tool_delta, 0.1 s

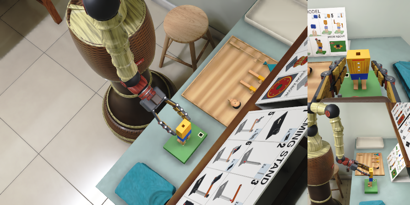R -61 1350 506, 65 51 -56, -65 0 -76, 69. Base. Camera 1541, -11 91 41, 99 12 0

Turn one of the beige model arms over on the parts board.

R502499470500500500500 B500500500
